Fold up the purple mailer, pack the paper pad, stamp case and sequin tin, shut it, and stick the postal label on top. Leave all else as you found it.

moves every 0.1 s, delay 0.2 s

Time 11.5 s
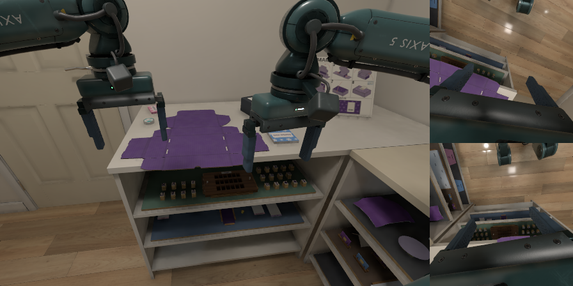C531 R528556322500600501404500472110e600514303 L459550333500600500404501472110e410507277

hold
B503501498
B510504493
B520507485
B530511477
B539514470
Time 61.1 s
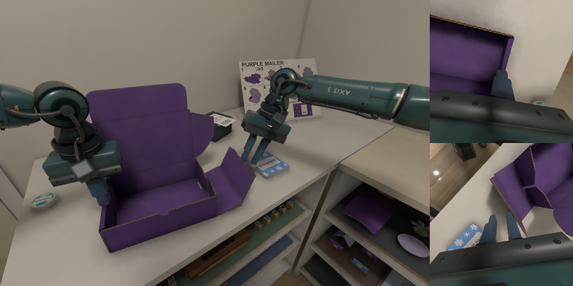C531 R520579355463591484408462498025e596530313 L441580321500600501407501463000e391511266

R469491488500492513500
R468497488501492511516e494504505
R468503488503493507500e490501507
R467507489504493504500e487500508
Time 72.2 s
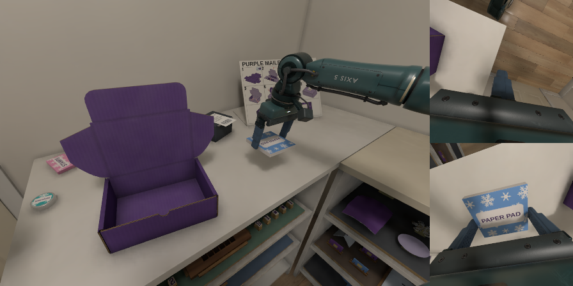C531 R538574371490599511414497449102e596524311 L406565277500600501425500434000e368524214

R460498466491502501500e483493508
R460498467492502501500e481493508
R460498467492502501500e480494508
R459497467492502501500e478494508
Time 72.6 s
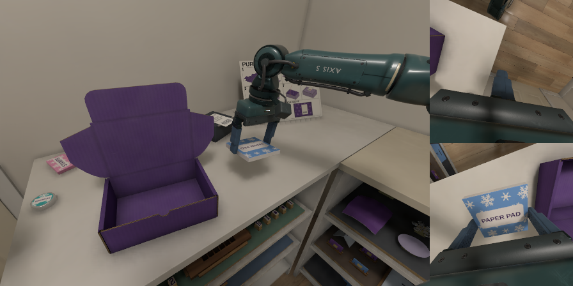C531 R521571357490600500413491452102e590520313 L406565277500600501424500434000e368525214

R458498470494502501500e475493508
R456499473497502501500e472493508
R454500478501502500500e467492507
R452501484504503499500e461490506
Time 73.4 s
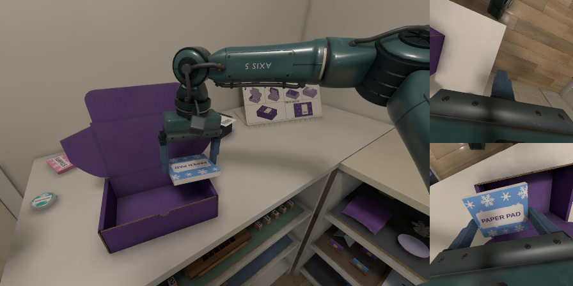C531 R482571337491600499409492459102e563512319 L406565277500600501425500434000e368525214

R468525501510502499500e466503499
R485541501505500500500e482513504
R496551502502500500500
R500549502
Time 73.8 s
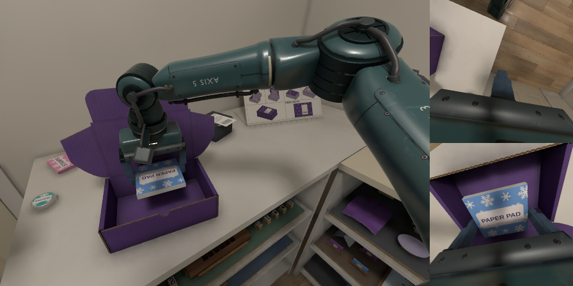C531 R465579336494599515408500461102e544510318 L406565277500600501425500434000e368525214

R500536500
R501523500500500500510
R501510500
hold
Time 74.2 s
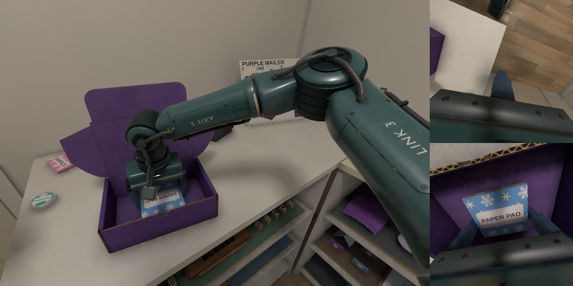C531 R464597336493598516408500461102e540519321 L406565277500600501425500434000e368525214

hold
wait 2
R500482500
R500464500
R500456500
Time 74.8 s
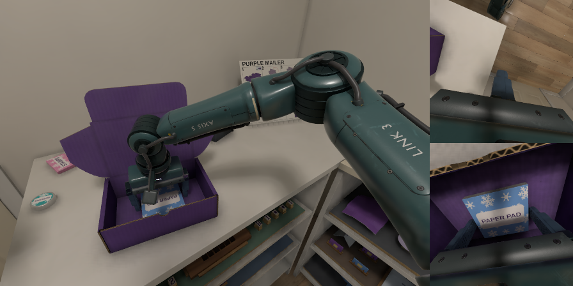C531 R465598336494598516408500461110e540520322 L406565277500600501425500434000e368524214

R500458499e505480492
R500458499e504481492
R500461500e503484493
R500475500e502490495
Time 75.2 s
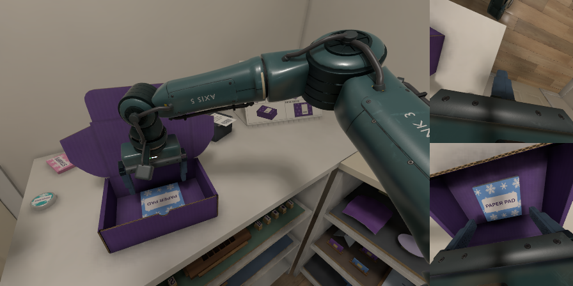C531 R465582336493598517408500461110e542512319 L406565277500600501425500434000e368524214

R500493500499500500500e501497498
R500500500
hold
B500499499
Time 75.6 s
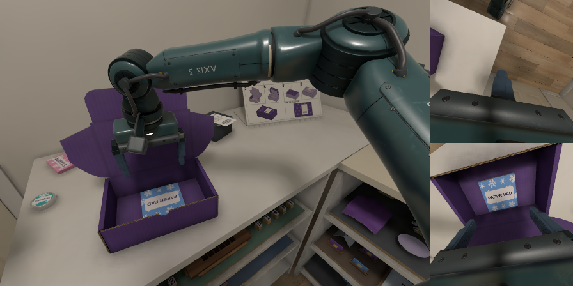C531 R465571336494598516408500461110e543508317 L406565277500600500425500434000e368525214

B501496489
B504491471
B507486455
B508483450
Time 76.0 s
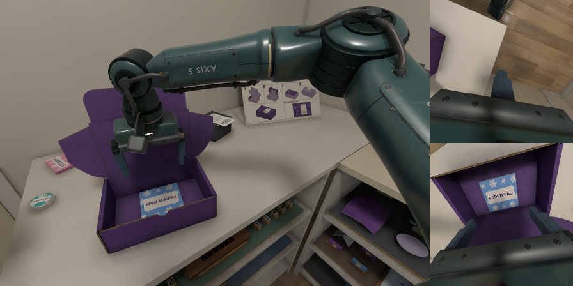C531 R465571336494599516408500461110e543508317 L406565277500600501424500434000e369525214

B507485455
B504490470
hold
hold
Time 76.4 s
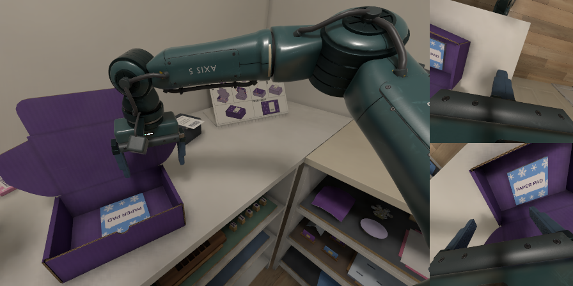C532 R465571336494599516408500462110e542508317 L406565277500600500424500434000e368524214

hold
hold
hold
hold
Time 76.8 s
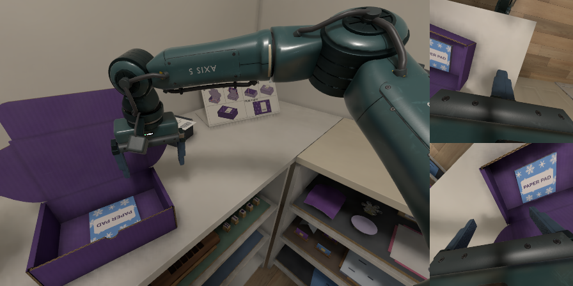C531 R465571336494599516408500461110e543508317 L406565277500600500425500434000e368525214

R521499496499504500500 L499498509503497507540
R542498492498508500500 L498496519507494513540
R552497492497509500500 L495495524508493516540
R551497491496509499500 L487496525509492515540
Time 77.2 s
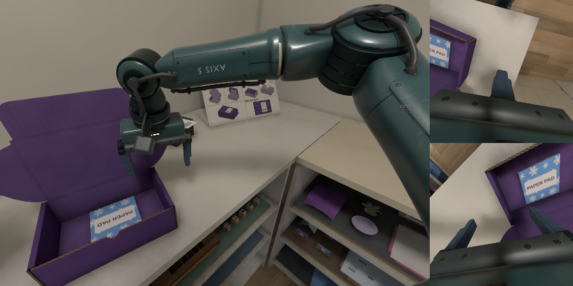C531 R471571335494599515406500465110e546507317 L406565280493600504427497432003e369523215

R551497490497509499500e547496491 L472496527509493511540
R551498490497509499500e547497488 L459496527508495507540
R550497491497509499500e546501487 L452496525507497503540
R551498491496509499500e546505485 L449497523507498500540
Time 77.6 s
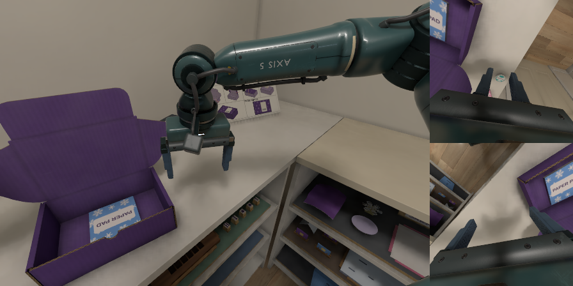C531 R493569331496599512402499478110e567505315 L397563291474595514435493424039e371517221

R551498491496509499500e546508483 L448497521507499499540
R551497491497509499500e546511480 L447498521506499499535
R550497491497509499500e543513478 L449498521506499499500
R550498491497509499500e543517476 L450499523506498499500
